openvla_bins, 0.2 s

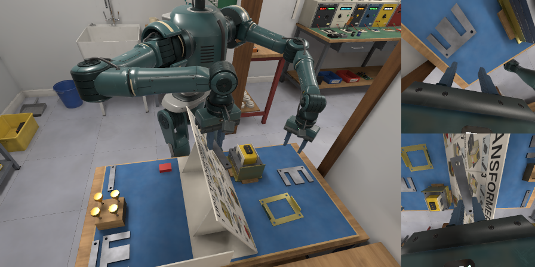R 41 30 612, -4 75 66, -92 23 -32, 19. L 375 53 852, -4 75 66, -75 -46 47, 50. Base. Camera 693, 4 -75 -66

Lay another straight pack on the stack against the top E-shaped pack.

140 128 169 127 133 133 20 128 128 128 128 128 128 115 128 128 128
